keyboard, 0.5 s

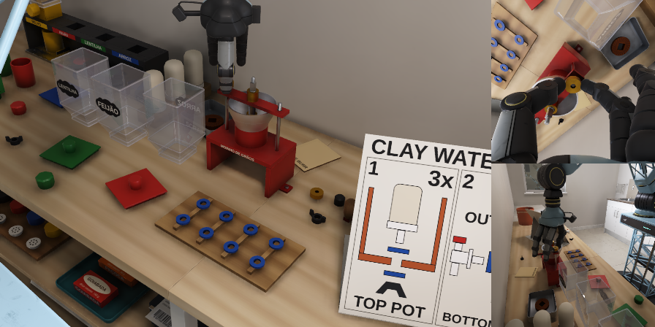R -27 511 992, 0 100 0, 0 0 100, 22, tips 0 -24 175, 30 95 176, 0 21 178, -30 95 176. Camera 728, 1 59 80, 100 -2 0

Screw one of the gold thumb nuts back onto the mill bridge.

> r1 s1 q1 z15 thumb 0 -14 2 index 0 10 -5 middle 0 19 2 ring 0 10 -5
